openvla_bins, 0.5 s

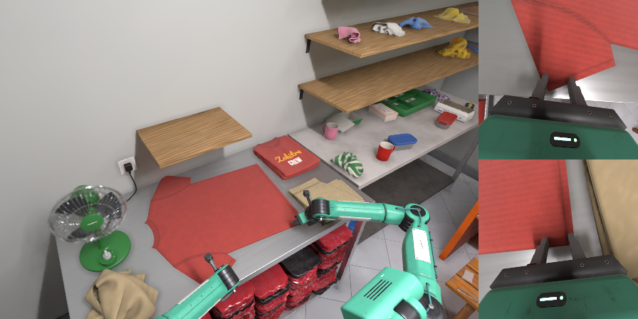R 288 292 1436, -24 42 88, 88 -29 38, 41. L -95 484 1183, -24 42 88, 88 -28 38, 41. Base. Camera 1974, 1 -79 -61

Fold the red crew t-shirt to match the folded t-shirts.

125 128 127 127 128 128 70 128 129 129 129 128 128 66 128 128 128
